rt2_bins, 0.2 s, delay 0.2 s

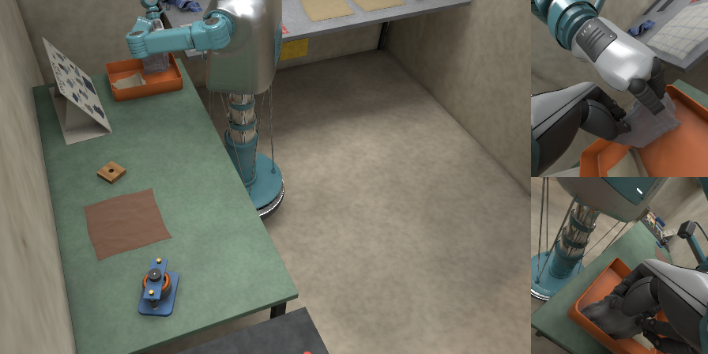R 409 -117 124, 0 0 -100, -55 84 0, 0, tips 15 37 124, 21 49 125, 4 50 125. L 472 -79 124, 1 0 -100, -55 83 -1, 0, tips 15 -34 124, 22 -49 125, 4 -48 125. Base. Camera -421 1865 1512, 10 -67 -73, -98 -19 3

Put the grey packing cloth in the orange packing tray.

0 122 138 120 128 128 128 255 128 128 128 128 128 128 128 128 128 122 138 121 128 128 128 255 128 128 128 128 128 128 128 128 128 128 128 128
